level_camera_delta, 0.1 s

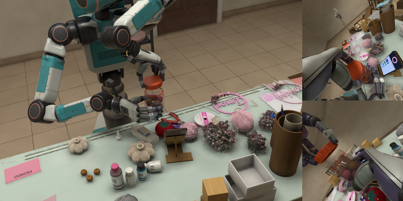R -35 703 945, 97 0 25, 25 0 -97, 63, tips 15 7 123, 22 86 123, 4 84 123, -12 86 119, -27 83 106. L -42 603 945, 0 100 0, -87 0 -49, 60, tips 15 -10 123, 21 -85 123, 4 -85 123, -12 -77 119, -28 -78 107. Camera 876, -5 59 81, 100 8 0

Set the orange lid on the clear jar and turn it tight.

R500500500500500500485t503540489i498475498m500490498r500496500l502500500 L500500501500500500485t500467491i499521498m501515497r500504499
